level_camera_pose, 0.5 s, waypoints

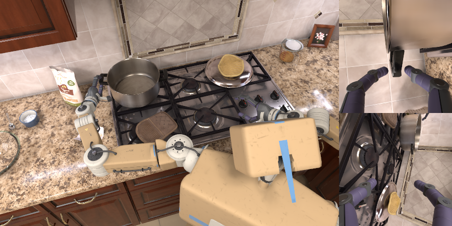R 274 859 697, -65 40 65, -29 -92 28, 70, tips 0 -43 146, 0 43 147. L -367 914 916, 7 16 98, -2 99 -16, 29, tips 0 25 146, 0 -21 146. Camera 1061, -2 79 61, 100 3 0
R569715424435540565471408528070t500500500i500500500 L408728479507516598498599484029t500500500i500500500

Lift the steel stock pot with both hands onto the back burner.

R568715424435540565471409528070t500499500i500501500 L406720460507532594497595468070t500518500i500478500
